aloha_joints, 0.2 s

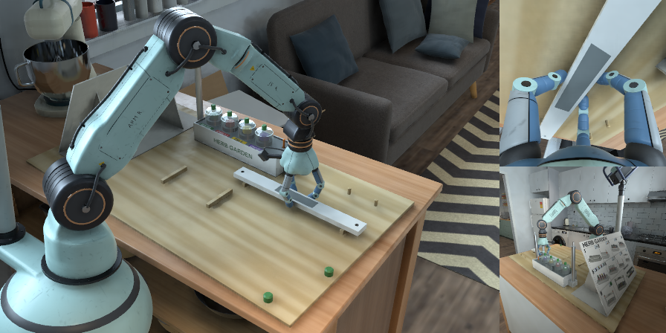R joints 25 31 97 5 44 -25, 462 -221 32, 2 0 -100, 100 -5 2, 46, tips 0 -35 146, 25 16 145, -25 16 145. Torso joints 280. Base. Camera -557 -840 889, 67 51 -54, 60 -80 0
[0.437, 0.535, 1.697, 0.084, 0.775, -0.437, 0.33, 0.000, -0.035, 0.146, 0.025, 0.016, 0.145, -0.025, 0.016, 0.145, 0.280, 0.000, 0.000, 0.000]

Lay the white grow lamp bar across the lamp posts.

[0.434, 0.526, 1.698, 0.083, 0.783, -0.433, 0.22, 0.000, -0.022, 0.143, 0.019, 0.008, 0.143, -0.018, 0.008, 0.143, 0.280, 0.000, 0.000, 0.000]
